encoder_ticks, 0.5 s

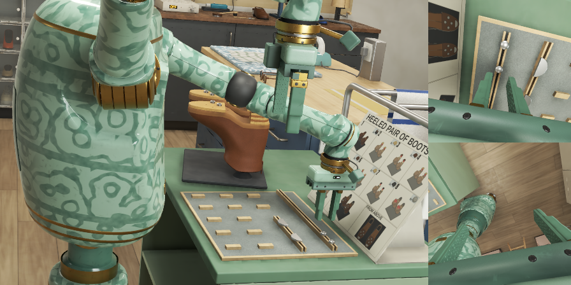R joints 12 129 11 122 164 -102 62, 319 -352 432, 0 0 -100, 0 -100 0, 110. L joints 71 18 -79 64 99 -101 -3, 553 132 72, -1 1 -100, -98 -18 1, 25. Torso joints 367. Base. Camera 84 -1454 702, 11 95 -28, 99 -8 10
2189,3513,2176,3430,3912,891,2758,110,2860,2257,1150,2781,3178,899,2012,25,367,0,0,2048

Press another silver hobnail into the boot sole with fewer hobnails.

2188,3513,2176,3430,3912,891,2758,110,2851,2243,1151,2755,3158,922,1999,25,367,0,0,2048
